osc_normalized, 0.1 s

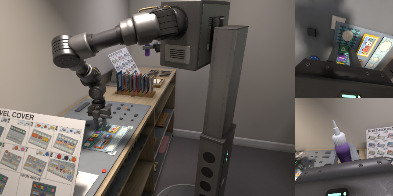R 555 -279 1215, 81 57 -14, 57 -82 0, 32. L 408 312 886, 1 0 -100, -94 -35 -1, 32. Base. Camera -383 982 1467, 54 -75 -38, -81 -59 0

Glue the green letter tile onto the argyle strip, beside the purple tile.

[0.000, 0.000, 0.000, 0.000, 0.000, 0.000, 1.00, 0.000, 0.000, 0.000, 0.000, 0.000, 0.000, 0.27, 0.000, 0.000, 0.000]
